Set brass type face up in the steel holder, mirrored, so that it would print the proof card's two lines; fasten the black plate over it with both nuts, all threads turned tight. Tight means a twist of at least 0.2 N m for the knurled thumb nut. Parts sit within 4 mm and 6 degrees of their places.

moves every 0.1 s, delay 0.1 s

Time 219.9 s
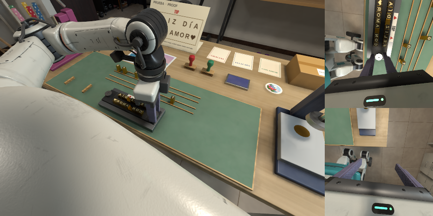C553 R599544226500600500582500443128e611511160 L494601315500600500512500599034e423549336 E535553

L500500500500445500500
L500500500500445500500
L500500500500446500500
L500500500500446500500e501497500
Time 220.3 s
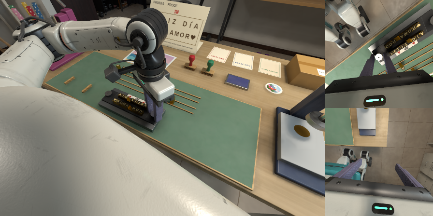C553 R599544226500600500582500443128e611511160 L494601315500600500427500569034e423549336 E535553

L500500500500445500500
L500499500500445500500
L500500500500446500500
L500500500500446500500
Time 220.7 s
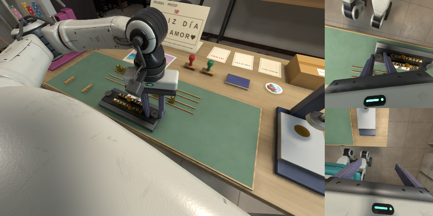C553 R599544226500600500582500443128e611511160 L494600315500600500400500493034e423548336 E535553

L500500499500445500500
L500500499500445501500e502497501
L500500500500458501500
L500500500500480500500
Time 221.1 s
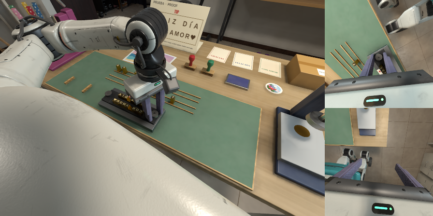C553 R599544226500600500582500443128e611511160 L494600315500600500430500429034e424548336 E535553

hold
hold
L500500500500500500466
hold
hold
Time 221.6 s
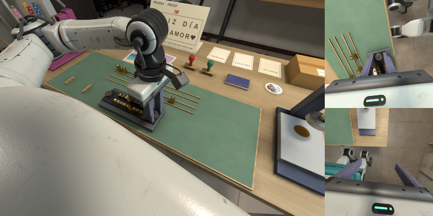C553 R599544226500600500582500443128e611511160 L494601315500600500444500417034e423548336 E535553

hold
hold
hold
L500500500500512500500
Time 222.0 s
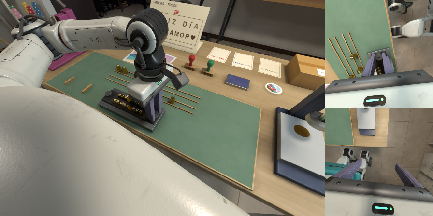C553 R599544226500600500582500443128e611511160 L494601315500600500444500417025e423548336 E535553

L500500500500534500500
L500500500500550500500
L500500500500554500500
L500500500500555500500
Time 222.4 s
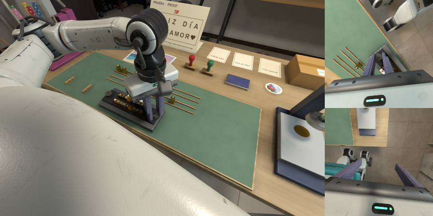C553 R599544226500600500582500443128e611511160 L494601315500600500405500468025e423549336 E535553

L500500500500555500500
L500500500500555500500e500498500
L500500500500555500500
L500500500500555500500
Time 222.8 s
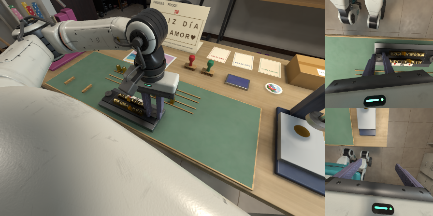C553 R599544226500600500582500443128e611511160 L494601315500600500413500548025e423548336 E535553

L500500500500554500500
L500500500500554500500
L500500500500555500500
L500500500500555500500
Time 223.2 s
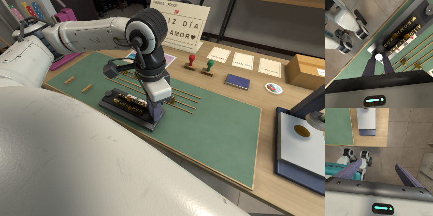C553 R599544226500600500582500443128e611511160 L494601315500600500466500594025e423549336 E535553

L500500500500555500500e501498500
L500500500500555500500
L500500500500555500500
L500500500500555500500
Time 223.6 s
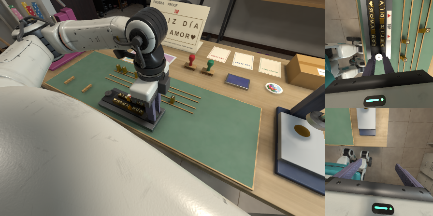C553 R599544226500600500582500443128e611511161 L494600315500600500556500583025e423549336 E535553

L500500500500555500500
L500500500500555500500
L500500500500554500500e501498500
L500500500500554500500
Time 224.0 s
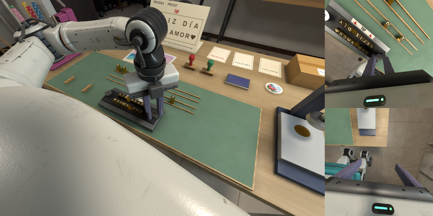C553 R599544226500600500582500443128e611511160 L494600315500600500599500515025e423549336 E535553

L500500500500555500500
L500500500500555500500
L500500500500555500500
L500500500500555500500
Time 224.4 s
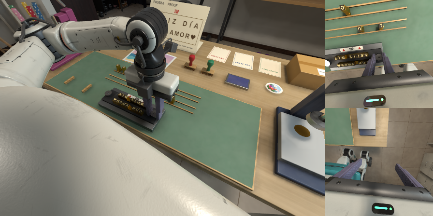C553 R599544226500600500582500443128e611511160 L494600315500600500578500437025e424550336 E535553

L500500500500555500500
L500500500500555500500e501499500
L500500500500555500500
L500500500500542500500
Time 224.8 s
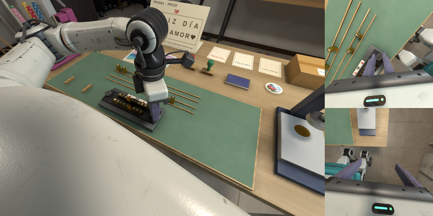C553 R599544226500600500582500443128e611511161 L494601315500600500506500400025e424550336 E535553

L500500500500520500500
hold
hold
L500500500500500500510
L500500500500500500509
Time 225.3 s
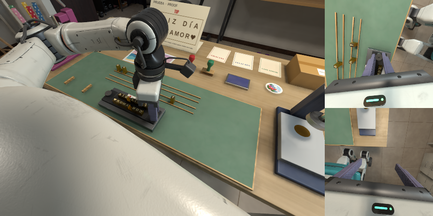C553 R599544226500600500582500443128e611511161 L494601315500600500489500401025e424550336 E535553

hold
hold
L500500500500496500500
L500500500500477500500
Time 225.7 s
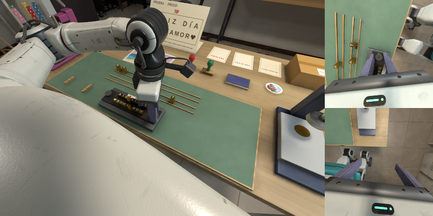C553 R599544226500600500582500443128e611511160 L494601315500600500489500401034e424550336 E535553

L500500500500457500500
L500500500500447500500e500498500
L500500500500445500500
L500500500500445500500
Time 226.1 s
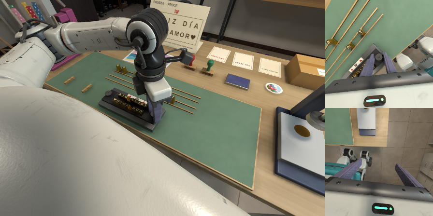C553 R599544226500600500582500443128e611511160 L494601315500600500551500414034e424550336 E535553

L499500500500445500500
L500500500500445500500e500498500
L500500500500446500500
L500500500500446500500
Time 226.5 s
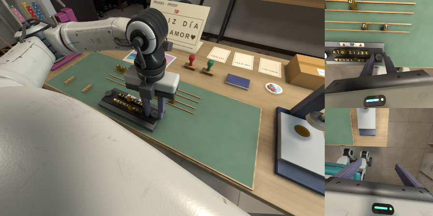C553 R599544226500600500582500443128e611511160 L494601315500600500599500489034e424549336 E535553

L500500500500445500500
L500500500500445500500e497497501
L500500500500445500500
L500499500500445500500
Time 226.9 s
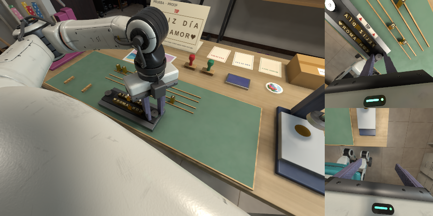C553 R599543226500600500582500443128e611511161 L494600315500600500575500566034e424548336 E535553

L500499500500446499500
L500500500500446499500
L500500500500445500500
L500500500500445500500
